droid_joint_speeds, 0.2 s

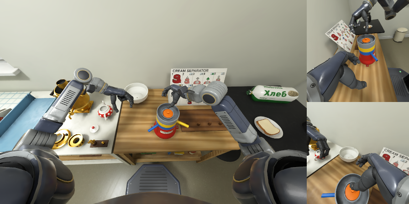R joints 54 50 -70 119 54 -73 42, 451 -72 286, -2 47 -88, 97 24 10, 62, tips 15 8 124, 23 84 125, 6 84 125, -10 40 66, -21 39 60. L joints 54 60 -68 86 100 -90 -28, 433 160 246, -38 -22 -90, -43 90 -3, 64, tips 15 -4 125, 24 -81 125, 7 -85 125, -10 -40 67, -22 -39 59. Torso joints 598. Base. Head 0 52. Camera 108 0 712, 61 0 -79, 0 -100 0

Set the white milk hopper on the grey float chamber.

[-0.48, 0.28, -0.12, -0.67, 0.02, 0.55, -0.99, 0.55, 0.000, 0.015, 0.000, 0.000, -0.015, -0.001, 0.000, -0.019, 0.001, 0.000, 0.000, 0.000, 0.000, 0.000, 0.000, -0.23, 0.10, 0.06, -0.45, -0.36, 0.30, -0.98, 0.45, 0.000, -0.046, 0.001, 0.000, 0.000, 0.000, 0.000, 0.017, 0.000, 0.000, 0.000, 0.000, 0.000, 0.000, 0.000, 0.000, 0.000, 0.000, 0.00, 0.00, 0.00]
